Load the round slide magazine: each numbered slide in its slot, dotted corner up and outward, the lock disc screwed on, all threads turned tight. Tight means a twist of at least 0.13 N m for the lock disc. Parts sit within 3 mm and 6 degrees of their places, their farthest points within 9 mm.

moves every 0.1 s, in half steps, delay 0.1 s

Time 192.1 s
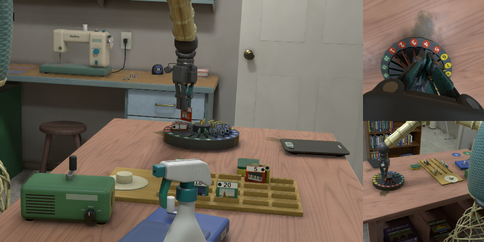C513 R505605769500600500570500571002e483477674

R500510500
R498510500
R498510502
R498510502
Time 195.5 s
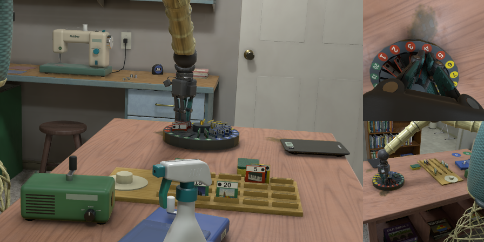C513 R505615770500600500570500571008e483485676

R499440457500496500500
R501444419500492500500e522432427
R500460389500488502500e528438405
R503476373500486502500e527448399
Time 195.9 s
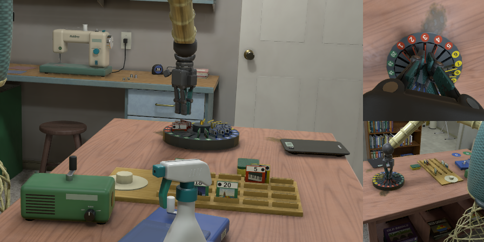C513 R505605754500600500566499575008e487471662

R501486368500486502500e521450396
R499494370498486500500e519464400
R499496370498486500500
R500500368498486502500
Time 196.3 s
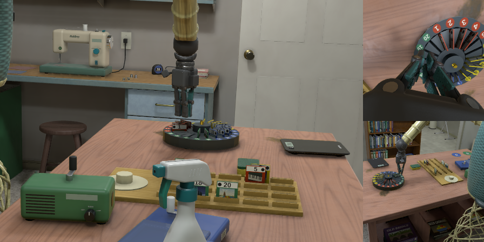C513 R505602725501600501558499582008e491461639

R501500368498486502500e507476398
R501500368498486502500e503480393
R501500368500486502500e498480390
R499500370500486500500e493482393
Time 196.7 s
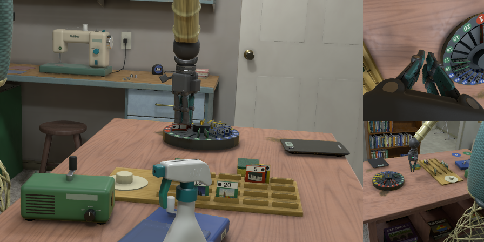C513 R505602697500600501549499587008e491456616

R499500370498486500500e489486393
R501500372498486500500e485490392
R501502370498486502500e479492391
R499500370498486502500e474492388
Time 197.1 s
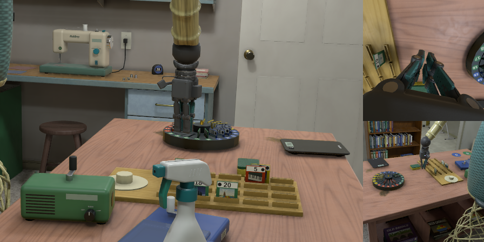C513 R505602668500600500539499592008e487453592

R499500370498486500500e468494385
R501498370498486500500e462498384
R501500370498488500500
R499500370498488502500
